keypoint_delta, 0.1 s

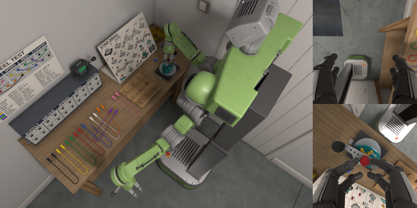R 128 1180 977, 0 100 0, -4 0 -100, 28, tips 19 -22 147, 18 22 147, -18 13 144, -18 -13 144. L -94 1157 166, 0 100 1, -79 -1 62, 126, tips 18 74 147, 18 -74 147, -18 -74 147, -18 74 147. Base. Camera 1309, 4 88 47, 100 -4 0

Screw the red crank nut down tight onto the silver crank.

R502500490473501499526501502t500499500i500501499m500508503r500492503 L500500500 B500500500
